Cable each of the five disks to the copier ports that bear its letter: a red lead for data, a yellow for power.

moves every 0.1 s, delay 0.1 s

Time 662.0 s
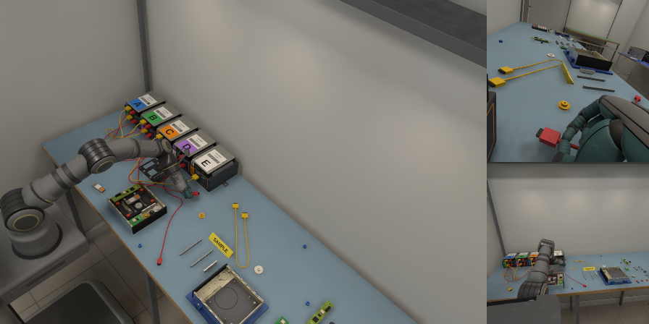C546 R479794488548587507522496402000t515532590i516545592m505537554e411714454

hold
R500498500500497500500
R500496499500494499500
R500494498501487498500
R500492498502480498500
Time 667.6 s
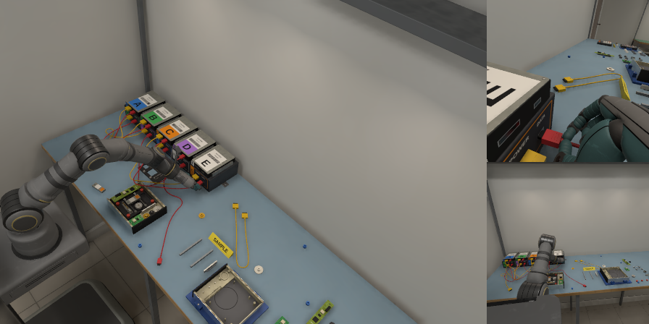C546 R484791498544581540567500426000t514534590i516545591m505538553e409705449

R503500502500500500500
R503500501500501500500
R504500499500503500500
R504500498500505500500
R504500497500506500500
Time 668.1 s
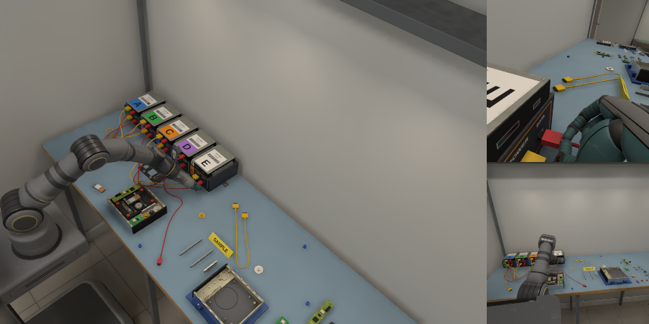C546 R485791498544581539566500425000t514533590i516545591m505538552e409706449

R503500497500506500500
R503500497500506500500
R503499497500506500500
R502499498500505500500
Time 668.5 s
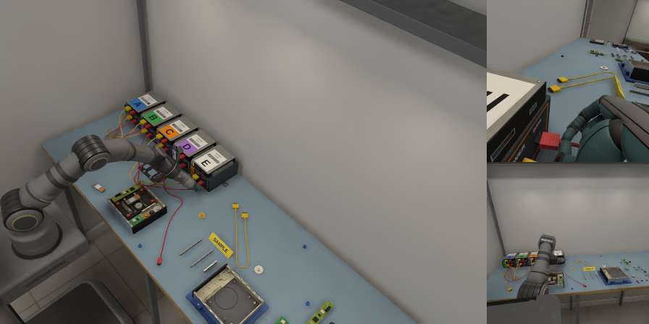C546 R485791497547581536561500421000t514533590i516544591m505538552e410707450

hold
R500500500
R500500502500499500500
R499500503500497500500
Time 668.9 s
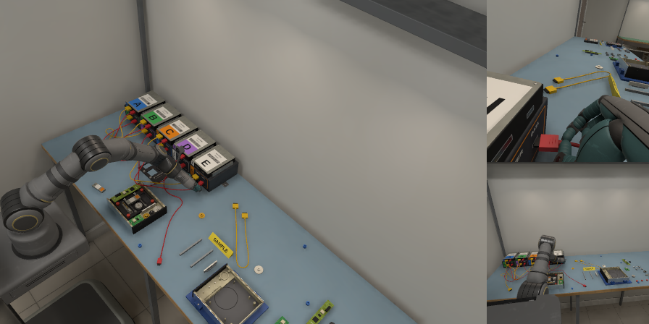C546 R486791496548581534558500419000t514533590i516544592m505538552e410707450

R500500504500496500500
R500500504500496500500
R501500504500496500500
hold
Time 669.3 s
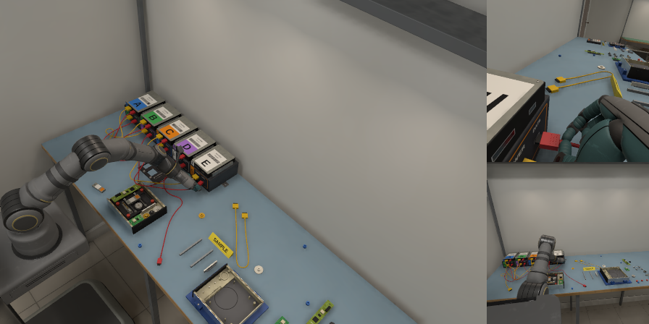C546 R485791497547581536560500420000t514533590i516544592m505538552e410707450

hold
hold
hold
hold
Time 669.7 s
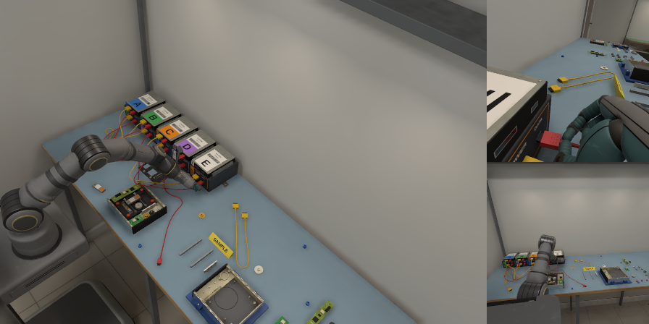C546 R485791497546581537562500422000t514533590i516544592m505538552e410707450

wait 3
R501500503
R501500504t502511494i502490493
R501500506t503512493i503488492
R502500508
R503500509t502512493
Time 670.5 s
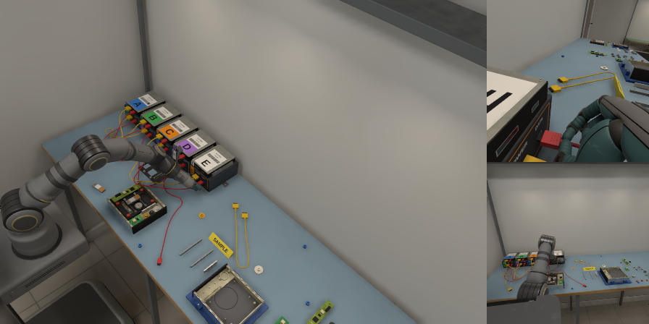C546 R485791498546581537562500422000t514533590i516544591m505538552e409707450

R504500509
hold
hold
hold
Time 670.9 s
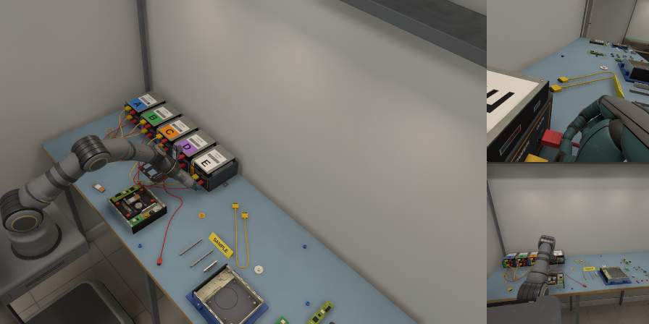C546 R485791498547581536562500421000t514534589i516545591m505538552e410707450

hold
R505500509
R505501510
R505501511
R505501512
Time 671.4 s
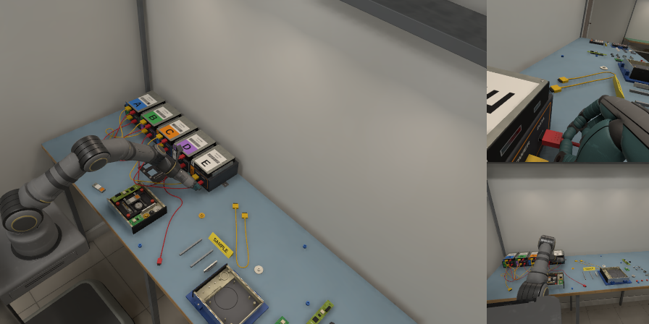C546 R485791498547581536562500421000t514534589i516545591m505538552e410707451

hold
hold
hold
R506501512500496500500
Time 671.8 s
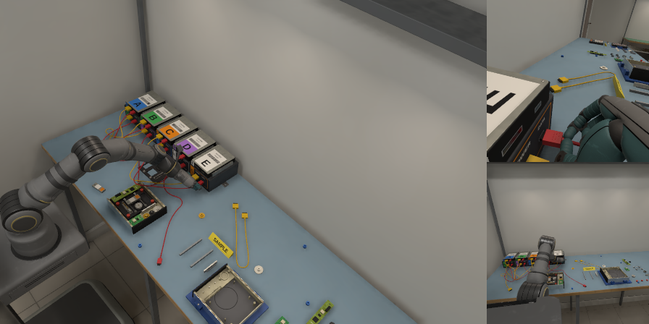C546 R485791498547581536561500421000t514535589i516546591m505538552e410708451

R506501513500493500500
R506501514500491499500
R505501511500491499500
hold
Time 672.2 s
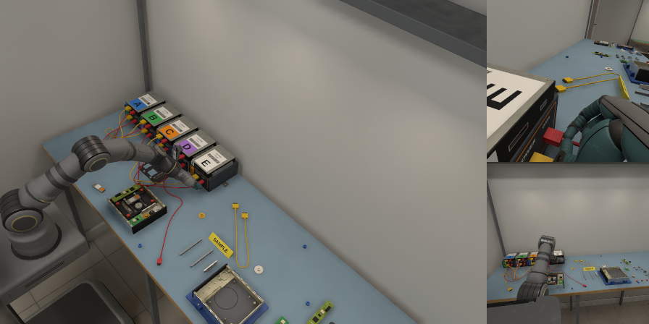C546 R485791499545580539565500424000t514535589i516546590m505538552e410708451

R505501512500495500500
hold
hold
hold
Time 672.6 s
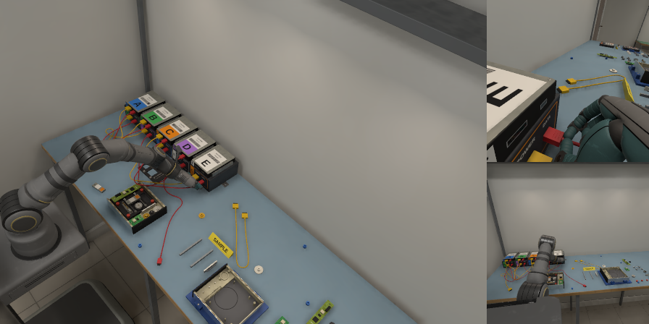C546 R485791499544580540568499427000t514535589i516546590m505538552e410707450

R504500510
R502500508
R500500506
R499500505
R499501505t502506497i502491496m500499502
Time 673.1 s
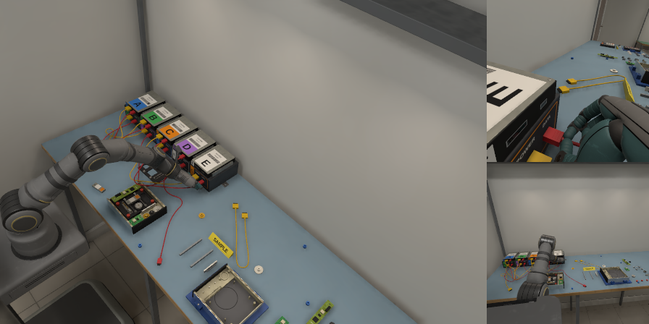C546 R485791499544580540569499427000t514535589i516546591m505538552e410706450

Rt501498499i500500499m500498506
Rt501492501i499506501m500500507
Rt501492501i499507501m500500507
Rt500493502i499506502
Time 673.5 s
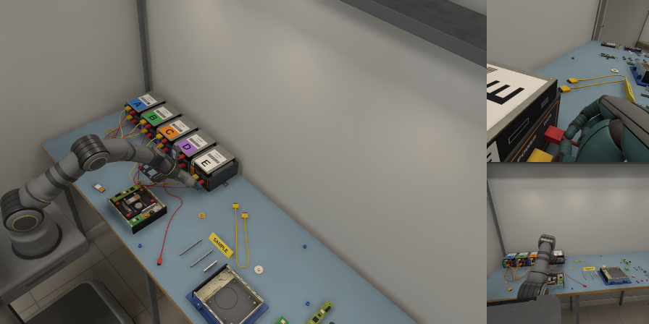C546 R485791500544580541569499428000t514531589i515550590m505537559e409706450

R500500503t500494502i499505502
Rt500493502i499505502m500500502
hold
R499498502t500493502
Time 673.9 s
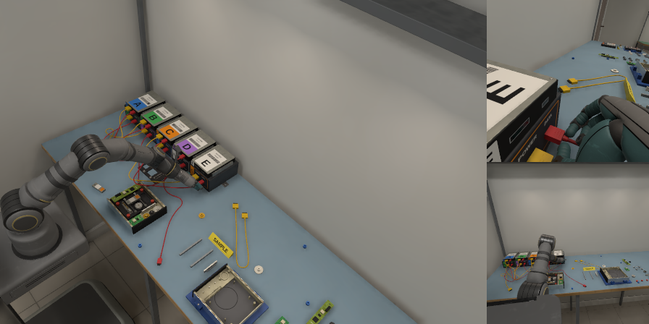C546 R485791500544580541569499428003t514529590i515553591m506536562e409706450

R497493500t501493502
R493482496
R488470491t501492501i500501500
R486462486t500496500i500500499
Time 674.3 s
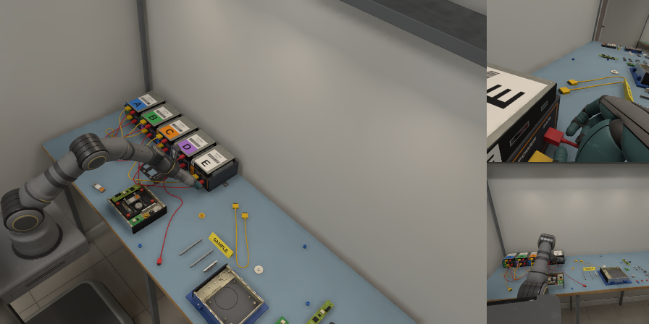C546 R484789500543580541569499428010t515523591i514555592m505536563e409704449

R485460485t499501499
R487466487t500504500i500499500
R490474491
R495485494t500502500
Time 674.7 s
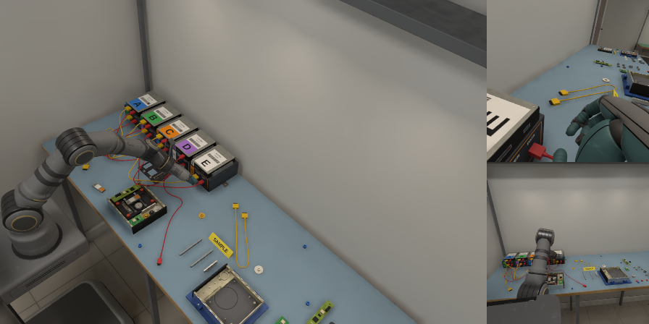C546 R479778496544580541569499428010t515523591i514555592m505536563e403695444

R498492497
hold
hold
hold
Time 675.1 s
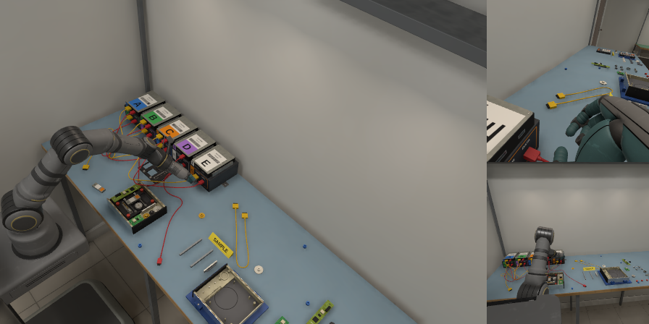C546 R478775494543580541569499428008t515524591i514555592m505536563e401693442

hold
R500497497499503500500
R498494493499507500500
R497489485499514501500
R495484476499522501500
R492480467499530502500
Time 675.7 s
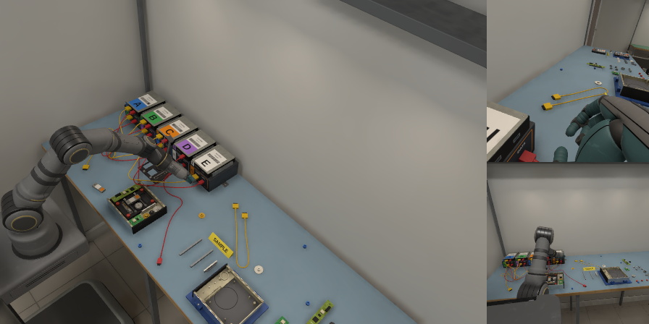C546 R478774493545581538565499424008t515524591i514555592m505536563e400692442

R490479461498537502500
R488480457498541502500
R487484455498543502500
R485488452498543503500
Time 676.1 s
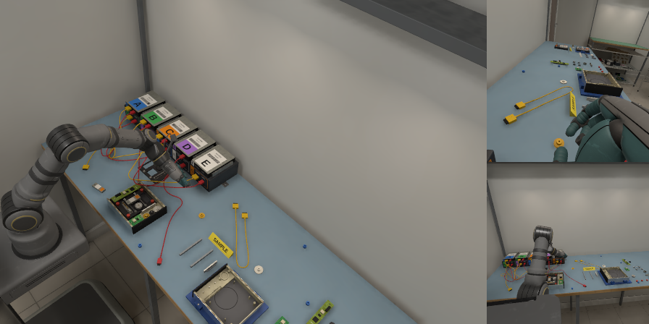C546 R476768482554582520537499407008t515524591i514555592m505536563e399691442

R484492451499543503500
R484495450499543503500
R485498451499544503500
R486501453499544503500
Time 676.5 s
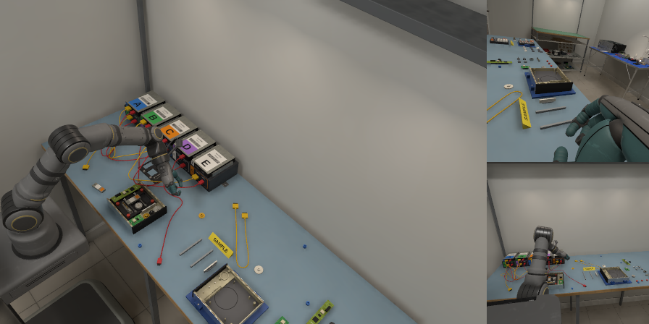C546 R471765467555583495494498400008t515524591i514555592m505536563e400692442

R486504456500543503500
R487507459500543503500
R488510461500543503500
R489513464501543503500
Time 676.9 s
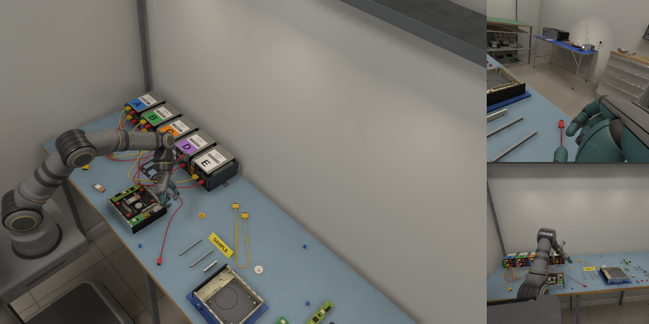C546 R467765452545585472451498413008t515524591i514555592m505536563e404695441

R490516467501543503500
R491519469501541502500
R491522470501540502500
R492527471502535502500
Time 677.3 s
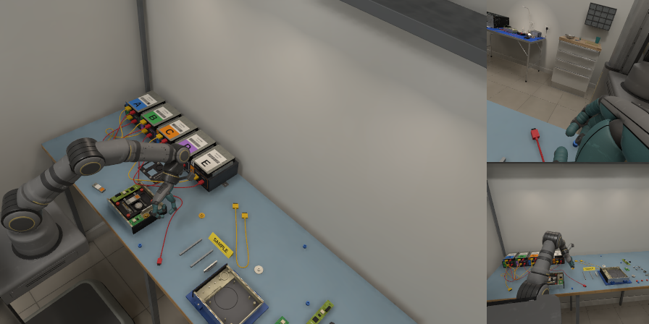C546 R463770441527586457418497443008t515524591i514555592m505536563e411701439

R494531473502531502500
R495534477502524501500
R497534481501518501500
R498529486
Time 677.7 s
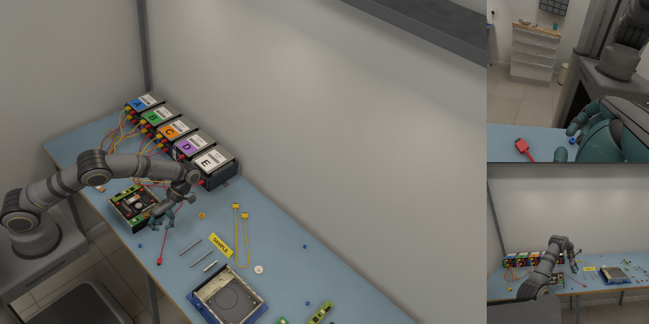C546 R460779433509587452404496474008t515524591i514555592m505536563e416707435

R499522490500506500500
R500513494
R500507497
hold
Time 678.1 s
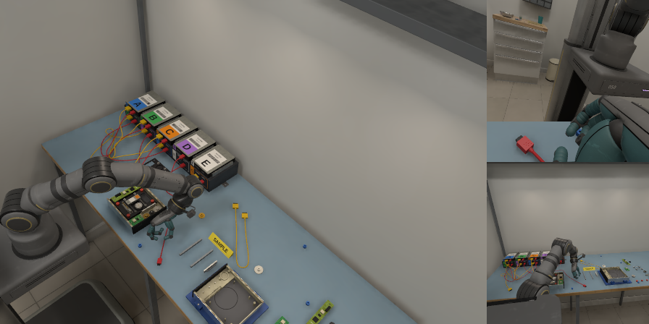C546 R459786429504587452402495483008t515524591i514555592m505536563e419711433

hold
hold
hold
R500504496
R501510491500501500500
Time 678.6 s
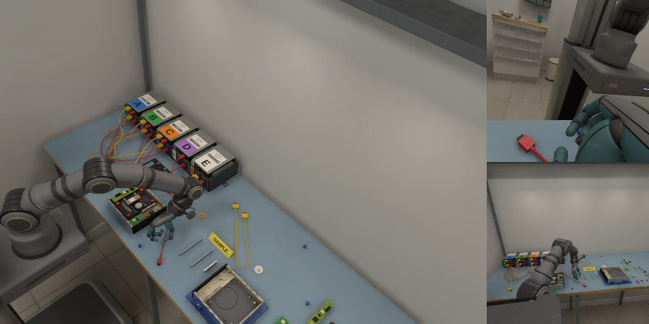C546 R459787429504587452401496483008t515524591i514555592m505536563e419711433

R501519483500502500500e508510488
R502527477500503500500e510515482
R501530478500503500500e511517482
R501528482
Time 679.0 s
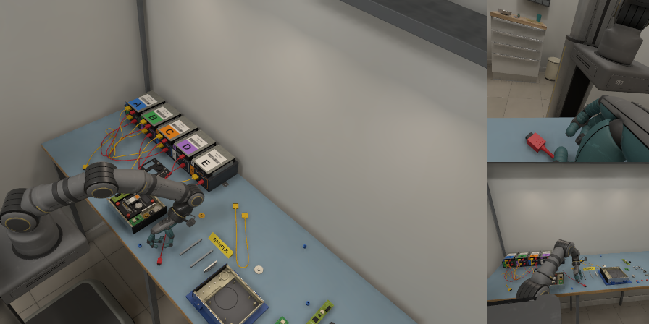C546 R460793424503587452401496485008t515524591i514555592m505536563e421713430

R501522490
R500515495
hold
R500504499
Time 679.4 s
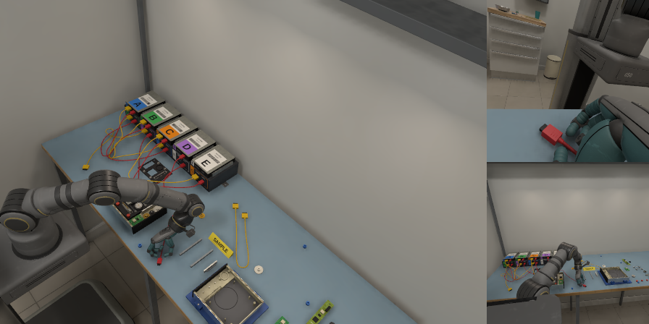C546 R460800420503587452401496487008t515524591i514555592m505536563e423718427

hold
Rt500501500i501497500
Rt500503500i501495500
Rt500503500i501495500
Rt500503501i500495500
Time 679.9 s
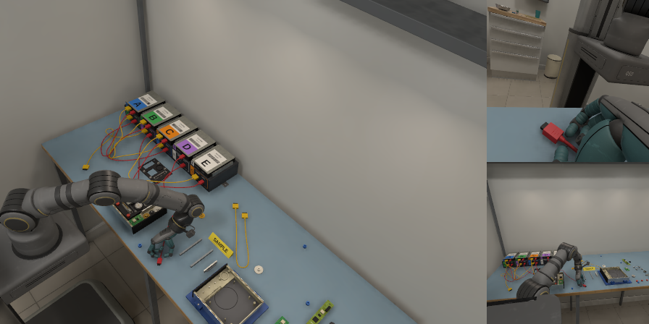C546 R460800420503587452401496487006t515525590i515552592m505536563e423718427

Ri500495500
Rt499503500i500495500
Ri501495499
R499501500t500504500i501495499
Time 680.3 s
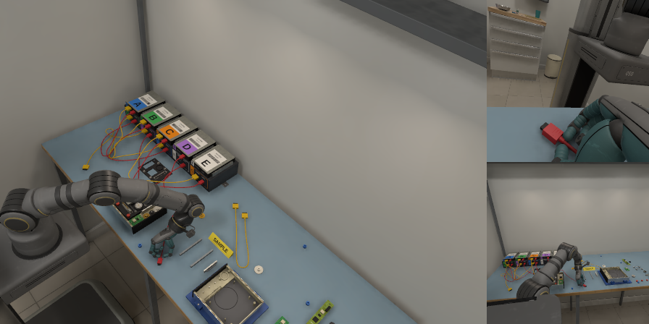C546 R460800420503587452401496487002t515527591i515546592m506536563e423718427

Rt500504500i501495499
Rt500505500i501496499
Rt499505500
hold
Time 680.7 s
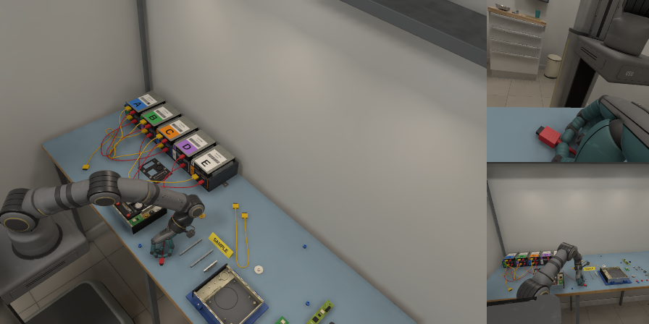C546 R460800420503587452401496487000t515529591i517542592m506536563e423718427

Rt499503500i499499499
Rt500504498i500496497m500500499
Rt500507496i501493495m500500497
Rt501509495i502491494
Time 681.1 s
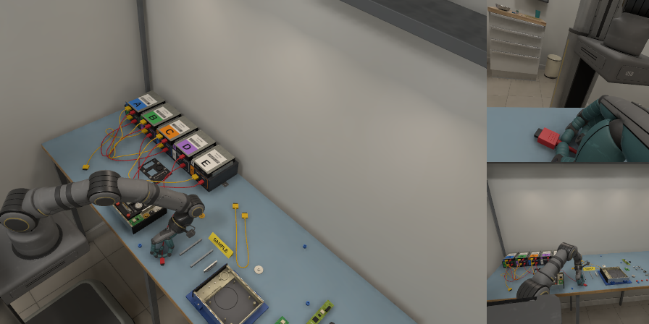C546 R460800420503587452401496487000t515530591i516542592m506536563e423718427

Rm500500497
R499498500m500500497
R499495500
R499488500m500500497
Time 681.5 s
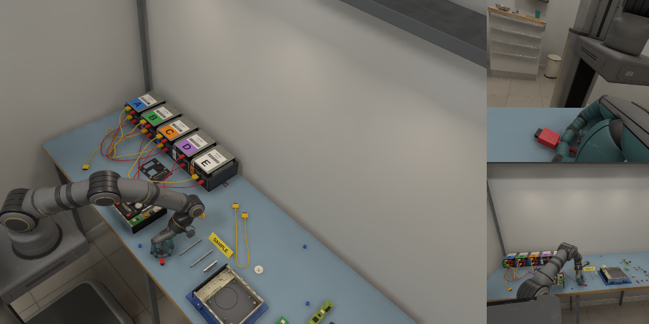C546 R460800420503587452401496487000t515530591i516541592m506537558e423718427

R500482500t500508496i501493495
R500481500t500505498i501495497m500500497
R500483500i501496497
R500489500m500501498
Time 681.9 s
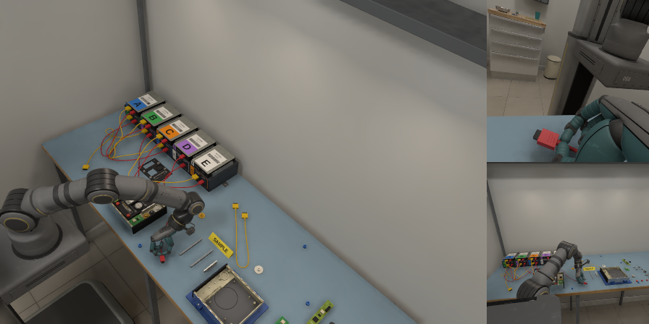C546 R460795420503587452401496487000t515530591i517541592m506537555e422715427

Rm500501500
hold
hold
hold
R501500499500498500500
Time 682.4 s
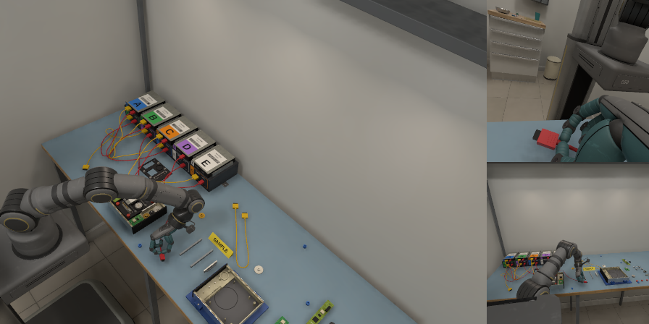C546 R460793420503587452401496487000t516530591i518541592m506538555e422714427

R502501497500494500500
R505502493500486499500
R507503489501477498500
R510503486501468497500
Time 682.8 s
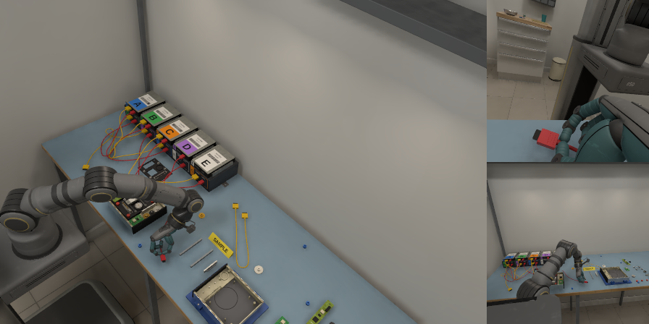C546 R461794419507587452402496480000t516530591i518541592m506538555e422713427

R512503486502462497500
R512503489502459497500
R512502493501458498500
R511501498501457499500
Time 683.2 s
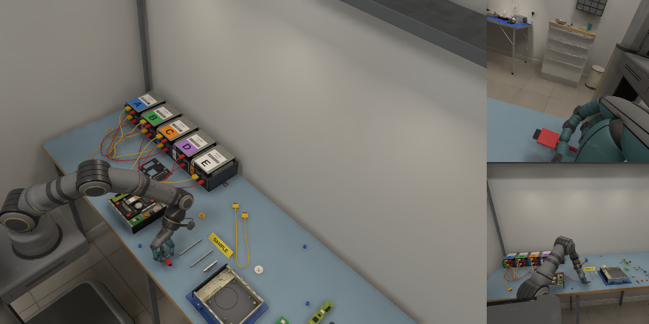C546 R465795415526588460417500445000t516530591i518541592m506538555e418707427

R511500503500457499500
R510499507500457500500
R509499510500457500500
R508498513500457500500
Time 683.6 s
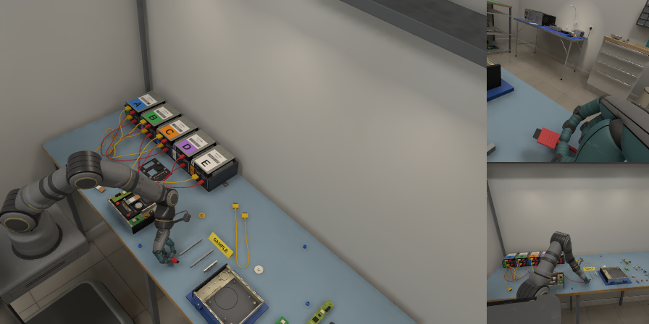C546 R469795416542587475449500414000t516530591i518541592m506538555e413700427

R507498516500457500500
R506499519500457500500
R505499521500457500500
R505500523500457500500
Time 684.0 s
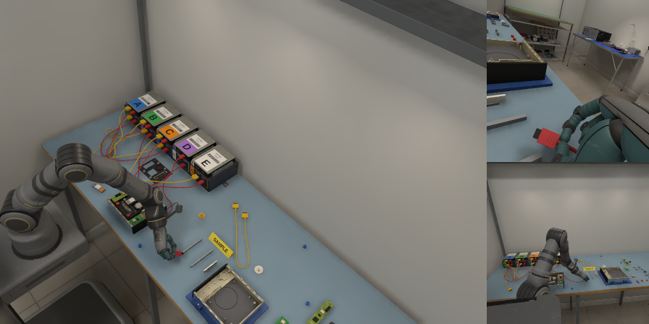C546 R471795422548587496491500400000t516530591i518541592m506538555e407694427

R504500525500457500500
R504500527500457500500
R504500530500457501500
R504500533501457501500
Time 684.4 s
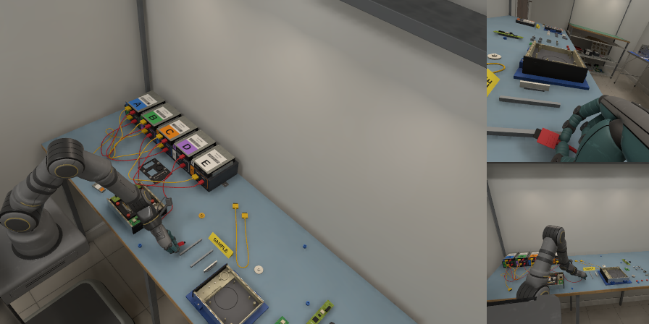C546 R473795430546587517535499406000t516530591i518541592m506538555e403690427

R504500536501458501500
R505499540501459500500i499495497
R505499546500460500500t499506497m500500499e503501488
R506497553499464499500t500507497i500494496
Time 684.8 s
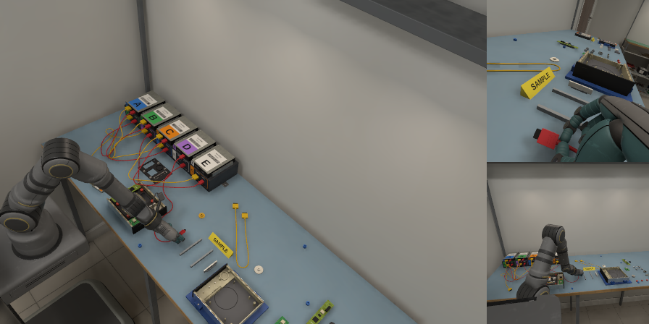C546 R474795443532588536575500433000t515530591i517542592m506538554e401688424

R507496559499469498500t500508496i501493495
R507495561499477497500i502492495m500500499
R506494558499485497500i502493495
R504495546499492497500t500505498i501495497
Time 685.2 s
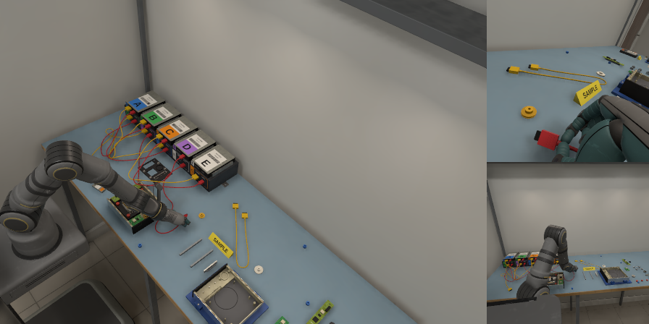C546 R475794458523588542589498455000t515530591i516542592m506538553e403689424

R503497532499496498500
R502498517m500500501
R501499508500499499500
hold
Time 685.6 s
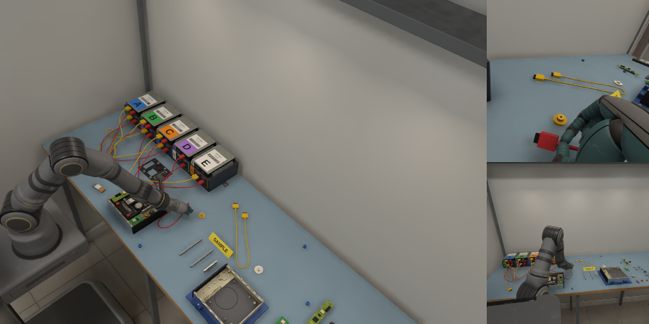C546 R476793468523588542592496460000t515530591i516542592m506538553e403691429

Rm500500501
hold
hold
R502499502500499500500
R505499506500497501500
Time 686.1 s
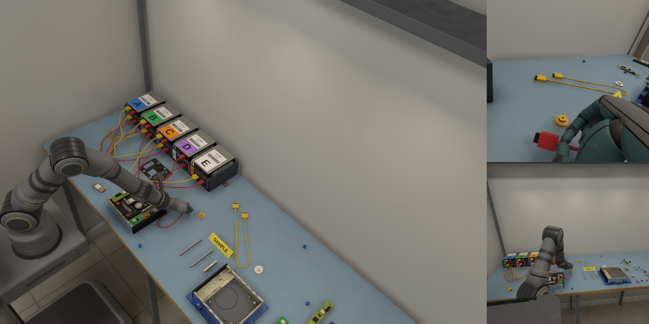C546 R476793469523587543592495460000t515530591i516542592m506538554e404691430

R512496515501494503500
R518494525501491504500
R519487535501492505500
R516480543500495504500
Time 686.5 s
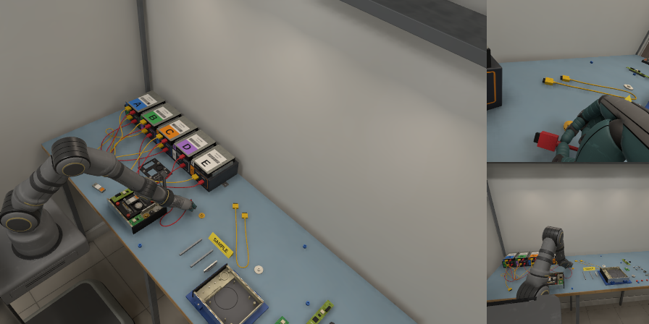C546 R479792473518588544594498466000t515530591i516542592m506538554e404692431

R510474545501502501500
R505473544503508498500
R503476537505514493500
R503481530507517491500
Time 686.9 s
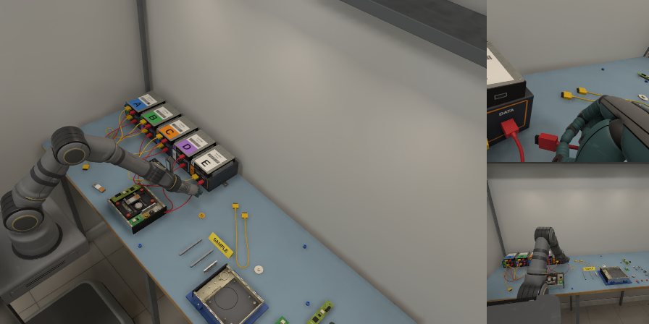C546 R483785486517587545593500464000t515530591i516542592m506538554e401692441

R503486524508517489500
R503489519508515489500
R502493513506512492500
R502495508504508494500
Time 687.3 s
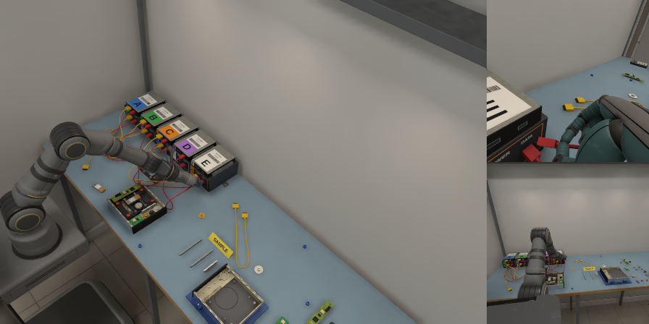C546 R484780493534581547586494449000t515530591i516542592m506538554e398693447

hold
hold
hold
hold
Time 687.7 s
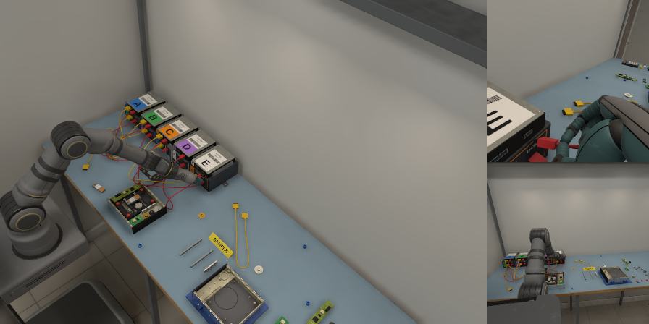C546 R485779495540579547583492444000t515530591i516542592m506538554e398694449

hold
R500499500500500498500
R500499500499499494500
R500498501499499488500
